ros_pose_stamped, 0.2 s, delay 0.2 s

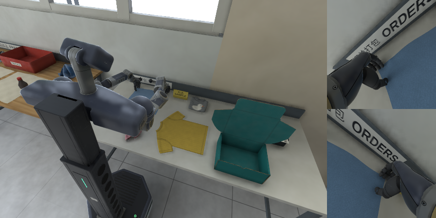R 764 -94 15, 0 -1 -100, 100 0 0, 36, tips 15 21 124, 21 72 125, 4 72 125, -12 73 122, -27 75 109. L 752 162 15, 0 0 -100, -100 0 0, 36, tips 15 -21 124, 21 -72 125, 4 -72 125, -12 -73 122, -27 -76 109. Base. Camera -417 -473 923, 72 22 -66, 33 -94 4
right_pose: {position: {x: 0.7640, y: -0.0936, z: 0.0150}, orientation: {x: 0.707, y: 0.707, z: 0.000, w: 0.004}}
right_gripper: {position: 0.0364}
right_thumb: {thumb_x: 0.0149, thumb_y: 0.0211, thumb_z: 0.1243}
right_index: {index_x: 0.0209, index_y: 0.0724, index_z: 0.1253}
right_middle: {middle_x: 0.0041, middle_y: 0.0724, middle_z: 0.1246}
right_ring: {ring_x: -0.0124, ring_y: 0.0730, ring_z: 0.1217}
right_little: {little_x: -0.0274, little_y: 0.0753, little_z: 0.1095}
left_pose: {position: {x: 0.7519, y: 0.1623, z: 0.0148}, orientation: {x: -0.706, y: 0.709, z: -0.001, w: 0.001}}
left_gripper: {position: 0.0363}
left_thumb: {thumb_x: 0.0149, thumb_y: -0.0209, thumb_z: 0.1241}
left_index: {index_x: 0.0208, index_y: -0.0721, index_z: 0.1252}
left_middle: {middle_x: 0.0041, middle_y: -0.0724, middle_z: 0.1251}
left_ring: {ring_x: -0.0124, ring_y: -0.0733, ring_z: 0.1217}
left_little: {little_x: -0.0273, little_y: -0.0756, little_z: 0.1091}
base: {forward: 0.0000, left: 0.0000, turn_left: 0.000}

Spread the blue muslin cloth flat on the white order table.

right_pose: {position: {x: 0.7644, y: -0.0937, z: 0.0120}, orientation: {x: 0.708, y: 0.706, z: -0.001, w: 0.003}}
right_gripper: {position: 0.0261}
right_thumb: {thumb_x: 0.0149, thumb_y: 0.0260, thumb_z: 0.1243}
right_index: {index_x: 0.0209, index_y: 0.0656, index_z: 0.1253}
right_middle: {middle_x: 0.0041, middle_y: 0.0667, middle_z: 0.1255}
right_ring: {ring_x: -0.0124, ring_y: 0.0659, ring_z: 0.1217}
right_little: {little_x: -0.0274, little_y: 0.0695, little_z: 0.1095}
left_pose: {position: {x: 0.7515, y: 0.1625, z: 0.0112}, orientation: {x: -0.706, y: 0.708, z: 0.001, w: -0.001}}
left_gripper: {position: 0.0269}
left_thumb: {thumb_x: 0.0149, thumb_y: -0.0249, thumb_z: 0.1241}
left_index: {index_x: 0.0208, index_y: -0.0667, index_z: 0.1252}
left_middle: {middle_x: 0.0038, middle_y: -0.0657, middle_z: 0.1252}
left_ring: {ring_x: -0.0124, ring_y: -0.0661, ring_z: 0.1217}
left_little: {little_x: -0.0273, little_y: -0.0684, little_z: 0.1091}
base: {forward: -0.0001, left: 0.0000, turn_left: 0.000}
